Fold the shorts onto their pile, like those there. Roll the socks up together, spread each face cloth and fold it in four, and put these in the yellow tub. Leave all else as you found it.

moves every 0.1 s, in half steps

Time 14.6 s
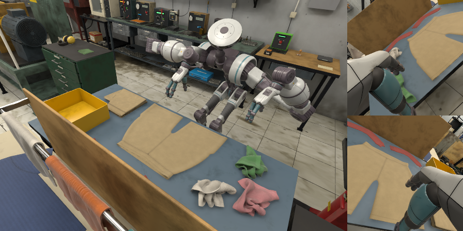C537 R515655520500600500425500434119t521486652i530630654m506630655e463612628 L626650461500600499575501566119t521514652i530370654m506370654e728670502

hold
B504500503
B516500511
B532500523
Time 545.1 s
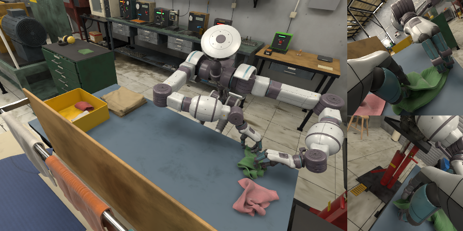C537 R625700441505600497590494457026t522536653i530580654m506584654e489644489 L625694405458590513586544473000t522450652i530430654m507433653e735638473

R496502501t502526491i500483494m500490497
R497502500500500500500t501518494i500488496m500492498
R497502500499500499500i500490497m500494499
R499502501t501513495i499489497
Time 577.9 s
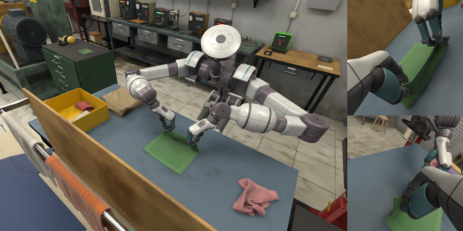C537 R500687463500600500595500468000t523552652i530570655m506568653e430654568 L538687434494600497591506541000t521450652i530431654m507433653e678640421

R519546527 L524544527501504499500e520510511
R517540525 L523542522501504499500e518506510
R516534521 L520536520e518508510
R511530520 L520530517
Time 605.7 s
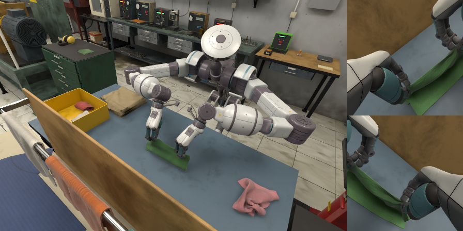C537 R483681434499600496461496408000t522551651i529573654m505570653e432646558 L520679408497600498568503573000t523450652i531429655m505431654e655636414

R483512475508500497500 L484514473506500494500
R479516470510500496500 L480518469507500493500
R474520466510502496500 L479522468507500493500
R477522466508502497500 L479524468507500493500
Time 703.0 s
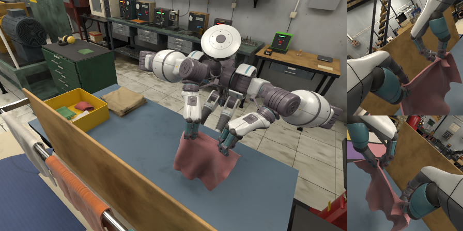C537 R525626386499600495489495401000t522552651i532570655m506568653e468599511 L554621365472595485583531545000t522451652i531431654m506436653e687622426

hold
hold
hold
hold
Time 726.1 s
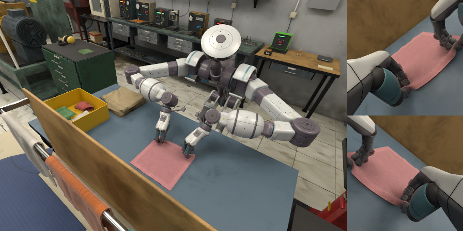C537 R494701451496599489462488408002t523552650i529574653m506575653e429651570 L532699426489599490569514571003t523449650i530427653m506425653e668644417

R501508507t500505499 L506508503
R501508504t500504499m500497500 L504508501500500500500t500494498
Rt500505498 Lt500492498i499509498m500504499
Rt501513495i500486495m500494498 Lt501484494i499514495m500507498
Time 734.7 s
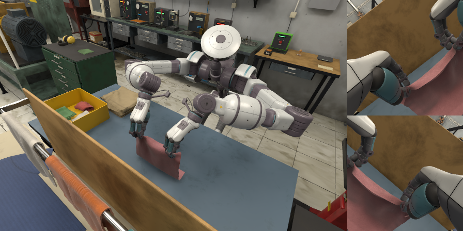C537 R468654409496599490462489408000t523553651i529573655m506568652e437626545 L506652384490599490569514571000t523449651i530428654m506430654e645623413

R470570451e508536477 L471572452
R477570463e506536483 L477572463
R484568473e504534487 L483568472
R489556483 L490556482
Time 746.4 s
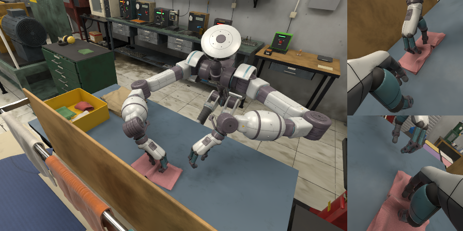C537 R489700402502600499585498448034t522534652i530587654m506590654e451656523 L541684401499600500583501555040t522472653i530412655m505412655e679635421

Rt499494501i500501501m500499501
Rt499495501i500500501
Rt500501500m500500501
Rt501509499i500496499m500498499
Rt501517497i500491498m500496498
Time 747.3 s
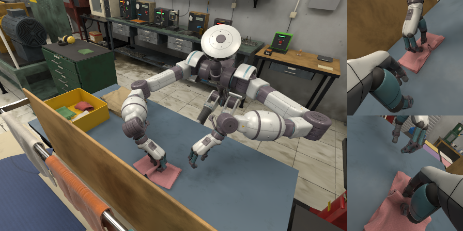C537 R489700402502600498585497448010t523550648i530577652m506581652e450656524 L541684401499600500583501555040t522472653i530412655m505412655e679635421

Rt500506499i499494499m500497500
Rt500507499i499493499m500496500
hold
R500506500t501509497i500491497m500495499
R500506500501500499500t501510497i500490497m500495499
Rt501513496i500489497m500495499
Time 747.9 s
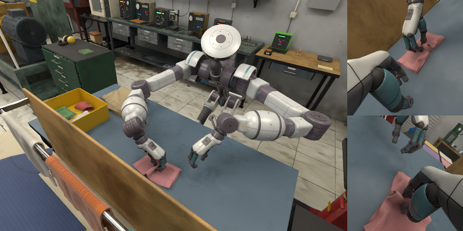C537 R489700402503600498585497448007t522549650i530577653m506578653e450656524 L541684401499600500583501555040t522472653i530412655m505412655e679635421

Rt502517494i500486496m500494498
Rt502518493i500485495m500493498
Rt502519493i500484495m500493498
Rm501493498
Ri499484494m501493497
Rt502520492i499483494m500492497
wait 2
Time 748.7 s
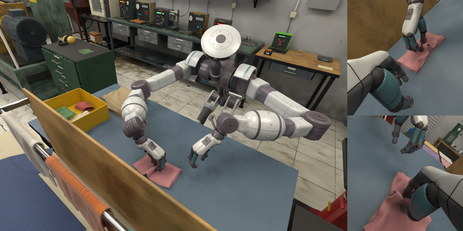C537 R489700402503600498585496447005t523550651i530576654m506575653e450656524 L541684401499600500583501555040t522472653i530412655m505412655e679635421

hold
Rt502521492
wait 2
Rt502521491
Rm501492497
R500502500
R500494500
R500484500
R500472500i499482493
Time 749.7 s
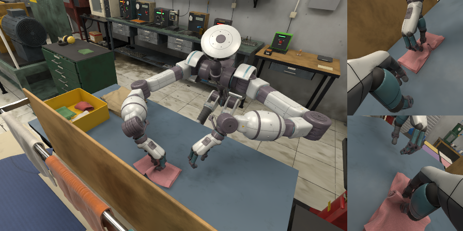C537 R489698402503600499585497448004t522550651i530576654m506574653e450656524 L541684401499600500583501555040t522472653i530412655m505412655e679635421

R500458500
R500448500e497470497
R501438501i500482494e496462499
R499430501501504501500e496458499
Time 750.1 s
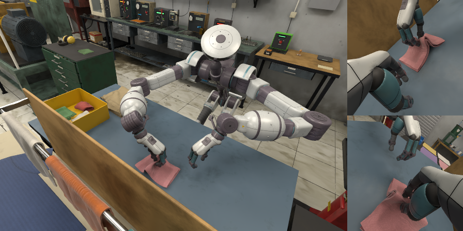C537 R489690402503600499585497448004t522550651i529576654m506574653e450650523 L541684401499600500583501555040t522472653i530412655m505412655e679635421

R497418503501506501500e496454499
R496412504501508501500t502522491e496452499
R493410507501508504500i499482493e496450501
R492412506501510504500e496448504
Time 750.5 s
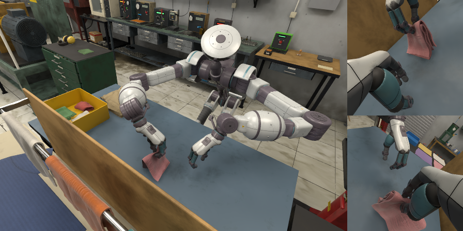C537 R488672403501600499582499443004t522550651i530575654m506574653e449641523 L541684401499600500583501555040t522472653i530412655m505412655e679635421

R490420507501512501500e494452506
R487432510503514500500e493460510
R482442516500514500500e486468520
R472446523500518500500
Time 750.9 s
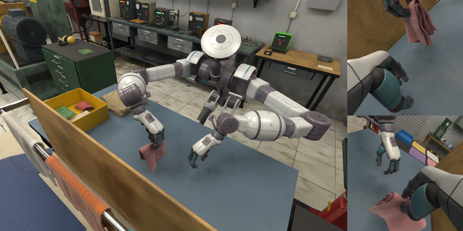C537 R486659404500600501578500437004t521550651i530575654m506574653e447632525 L541684401499600500583501555040t522472653i530412655m505412655e679635421

R459450533500522500500
R448452541500526500500
R437454553500528500500
R428456559500532500500e460476578
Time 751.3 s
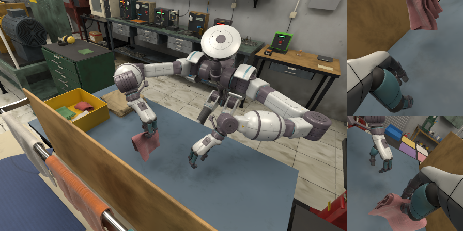C537 R476648413500600500565500424004t520550651i530575654m506574653e441628536 L541684401499600500583501555040t522472653i530412655m505412655e679636421

R420460564500534500500e460474587
R417460567500534500500e463478589
R414464570500536497500e465482589
R410468571501536499500
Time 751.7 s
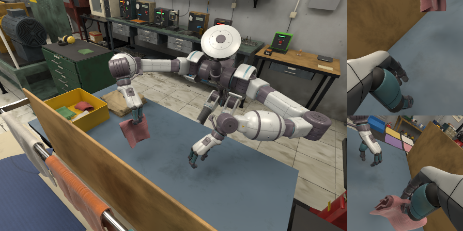C537 R459640426500600500544500410004t519550651i530574654m506574653e434624553 L541685401499600500583501555040t522472653i530412655m505412655e679636421

R410470571500536500500
R411474570500534500500
R414478567500532500500e482490578
R417482564501530501500m500492497e488486575
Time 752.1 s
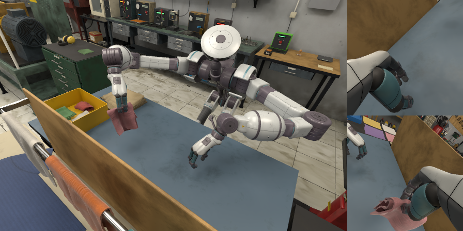C537 R441634440500600500522500402004t518550651i530574654m506574653e429622570 L541684401499600500583501555040t522472653i530412655m505412655e679636421

R420486561501530501500e489492568
R418484560500530500500e492492565
R414496562500532500500e492502562 L501506501501500499500
R411486559499532501500e495496565
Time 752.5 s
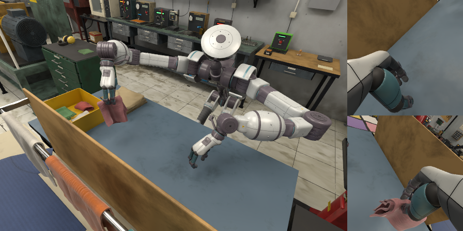C537 R425632452500600500500500400003t517550651i530573654m506574653e427620584 L541684401499600500583501555040t522472653i530412655m505412655e679635421

R410492563499532501500e496500561
R410488563496532501500e496500558
R410488563496534501500e499500558
R411492562499532501500e500500548
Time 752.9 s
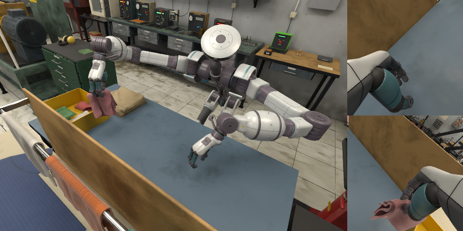C537 R407630465500600497478497403003t517550651i530573654m506574654e427621596 L541684401499600500583500555040t522472653i530412655m505412655e679635421

R413494560499532501500e502500547
R414494559499530501500
R417494556497526503500 L500500500
R421498554499524501500
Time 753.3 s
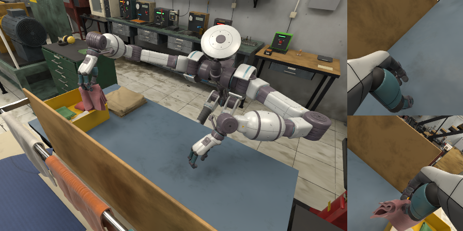C537 R389628477498600496458496409003t516550651i530573654m506575654e427621604 L541684401500600500583500555040t522472653i530412655m505412655e679635421

R425500550499520501500
R428500547499518501500i499484494e503500525
R432502543500516503500e502498518
R437504542501514501500e503500517
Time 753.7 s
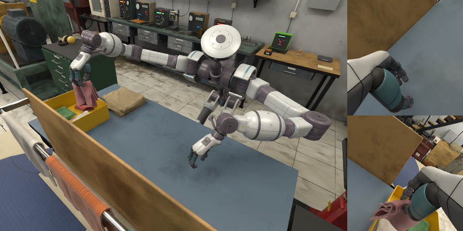C537 R375628486498600495447495415003t515550651i530572654m506575654e427622609 L541684401500600500583500555040t522472653i530412655m505412655e679635421

R438512540501514501500t509523491e502502513
R438514537500512500500e502504513
R441516534500512500500e501502510
R445514533499510501500
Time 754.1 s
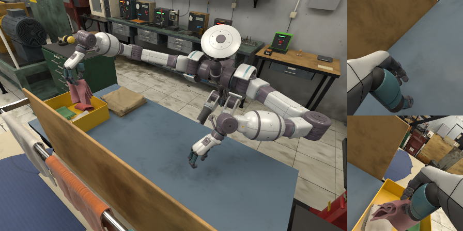C537 R362631494498600496440495420003t515550651i530572654m506575654e428622611 L541684401500600500583500555040t522472653i530412655m505412655e679635421

R454516530500508503500
R462514524
R472512517501504501500
R480508511
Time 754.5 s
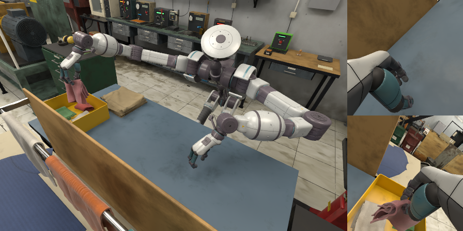C537 R355634499497600496437495422003t515550651i530572654m506575654e428623612 L541684401500600500583500555040t522472653i530412655m505412655e679635421

R490504504
hold
hold
hold
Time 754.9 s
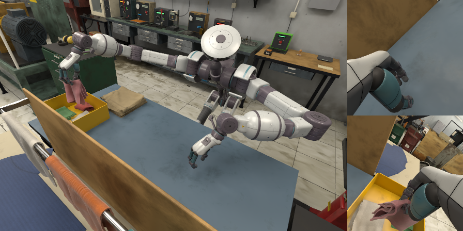C537 R353634499496600496437495423003t515550651i530572654m506575654e428624612 L541684401500600500583500555040t522472653i530412655m505412655e679635421

hold
hold
hold
hold
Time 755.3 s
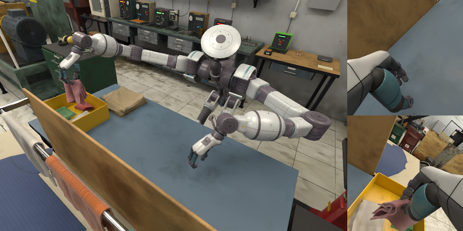C537 R353634499496600496437495423003t515550651i530572654m506575654e428624612 L541684401500600500583500555040t522472653i530412655m505412655e679635421

hold
hold
hold
hold
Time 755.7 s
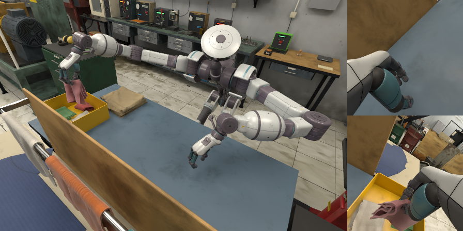C537 R353634499496600496437495423003t515550651i530572654m506575654e428624612 L541684401500600500583500555040t522472653i530412655m505412655e679635421

hold
hold
hold
hold
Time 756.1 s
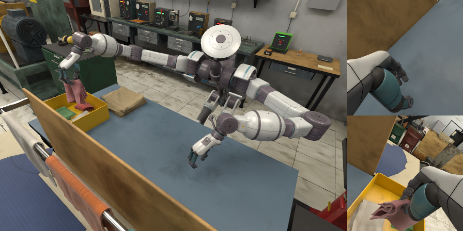C537 R353634499496600496437495423003t515550651i530572654m506575654e428624612 L541684401500600500583500555040t522472653i530412655m505412655e679635421

hold
hold
R500500497
R497504483497500500500
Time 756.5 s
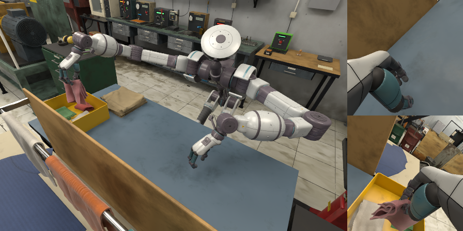C537 R353634499496600496437495423003t515550651i530572654m506575654e428624612 L541684401500600500583500555040t522472653i530412655m505412655e678635421

R494508466494498503500
R491514444494496506500
R488520429493496507500
R485528424492496509500e494504455
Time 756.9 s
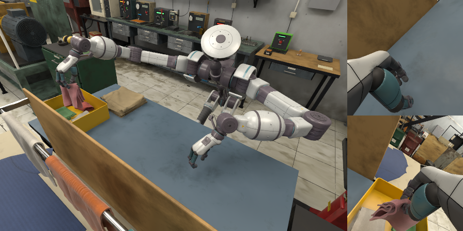C537 R351636491494600493438491422003t515550651i530572654m506575654e427625605 L541684401500600500583500555040t522472653i530412655m505412655e679635421

R482530424490496507500
R478532428490496507500
R475534431490498507500m501490496
R471540432492500509500
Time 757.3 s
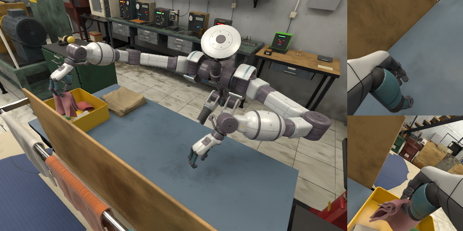C537 R347643474490599487442483421003t515551651i530573654m506575654e426627595 L541684401500600500583500555040t522472653i530412655m505412655e678635421

R468542435493502507500
R470546439493502507500i500484494m500490496
R471550446492500506500e501514456
R480554463e501516473
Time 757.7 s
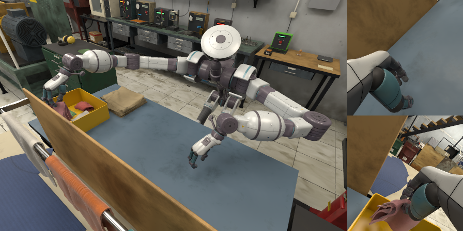C537 R342651463487598483442478422003t515551651i531573654m506575654e426630584 L541684401500600500583500555040t522472653i530412655m505412655e678636421

R486554480
R493558490i498483493
R496560499
R501560504
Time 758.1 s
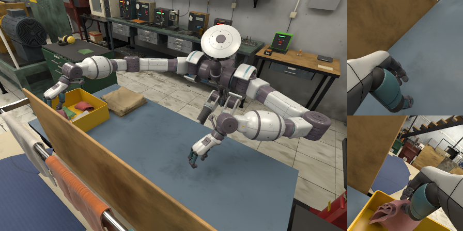C537 R339664459486597481442477422003t515551651i530572654m506575654e426635582 L541684401500600500583500555040t522472653i530412655m505412655e679635421

R509554514
R523548531
R534542551
R543534568501500499500e498506593
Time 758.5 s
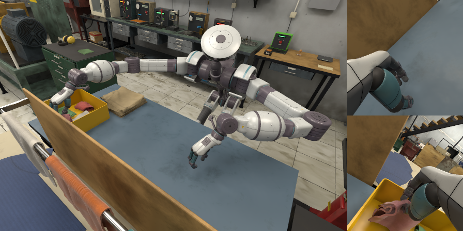C537 R343674464486597481442476422003t515551651i530572654m506575654e426640592 L541685401500600500583500555040t522472653i530412655m505412655e679635421

R547526572504500496500
R549524573508500494500
R549526570511500491500
R544528569510500490500
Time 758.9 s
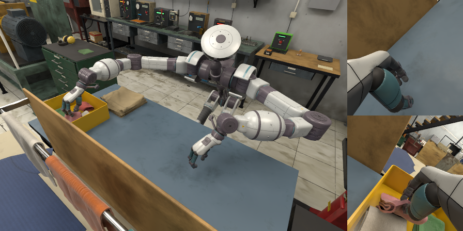C537 R353679479488598485442481421003t515551651i530572654m506575654e427640610 L541684401499600500583500555040t522472653i530412655m505412655e679635421

R542528563510500490500
R536530558510500490500e507494547
R530530546510500493500
R522526535507500493500
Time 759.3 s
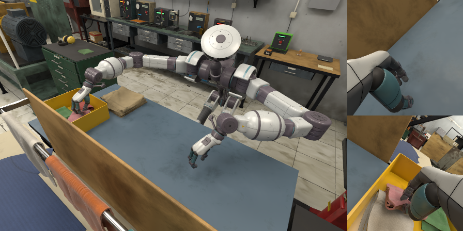C537 R360685491493599491441489420003t515550651i530572654m506575654e429640621 L541684401500600500583500555040t522472653i530412655m505412655e679635421

R517524522506500494500
R510518515504500496500
R506512508
R501504504503500497500
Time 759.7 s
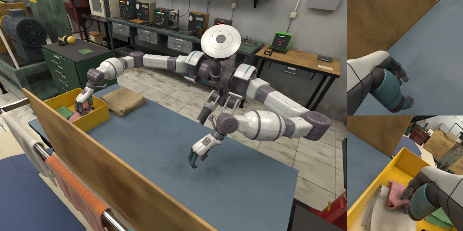C537 R363689494495600494441492420003t515550651i530572654m506575654e429640623 L541684401500600500583500555040t522472653i530412655m505412655e679635421

hold
hold
R500502500
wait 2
R501500501i500484494
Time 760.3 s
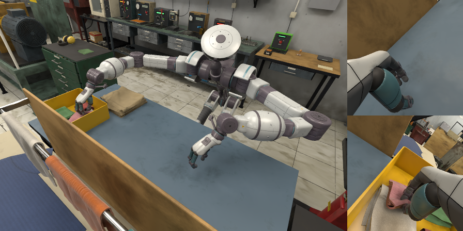C537 R363689495496600495440493420003t515550651i530572654m506575654e429640623 L541684401500600500583500555040t522472653i530412655m505412655e679635421

R503500503t508516494i500488495m500492497
R503498506t507501500i500498499m500498499
R503498506t506493502i499502501m500499500
R503498506t506488502i499506501m500504500
